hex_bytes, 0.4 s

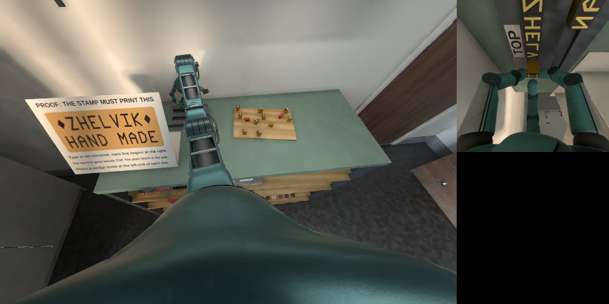R -242 528 588, -50 87 -5, -35 -25 -90, 14, tips 0 -19 152, 17 10 152, -6 3 146. Base. Camera 599, 0 86 51, 100 0 0

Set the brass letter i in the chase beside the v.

86A7BC8AF7F48077E8FF5800800800800800800800800800800800800
